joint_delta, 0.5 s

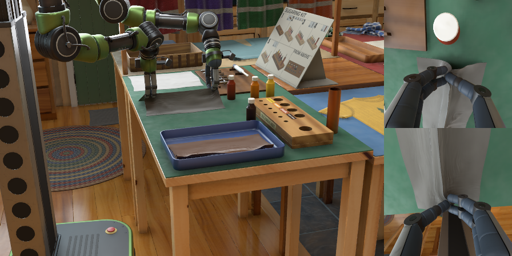R joints -39 -5 96 36 -70 116, 344 70 855, 0 1 -100, 11 -99 -1, 0, tips 0 -5 141, 12 8 145, -12 6 144. L joints -7 19 66 37 -78 97, 581 104 853, -1 5 -100, 11 -99 -5, 0, tips 0 3 141, 12 -9 144, -12 -8 144. Torso joints 748. Base. Camera 304 -1665 1389, 10 93 -36, 99 -12 -3

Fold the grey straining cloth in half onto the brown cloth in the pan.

R513488559558483502501t500518490i500482491m500485493 L504485592473433545500t500484490i500515493m500517492 B500500500
